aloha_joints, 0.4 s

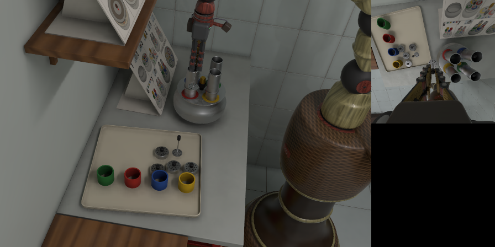R joints 12 8 22 85 0 64 8, 596 -117 338, 1 0 -100, -34 -94 0, 10. Torso joints 251. Camera 883 1023 1168, -17 -70 -69, -98 15 9
[0.208, 0.138, 0.383, 1.489, 0.006, 1.120, 0.133, 0.08, 0.251]

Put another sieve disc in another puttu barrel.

[0.316, 0.163, 0.338, 1.422, 0.000, 1.217, 0.045, 0.00, 0.251]
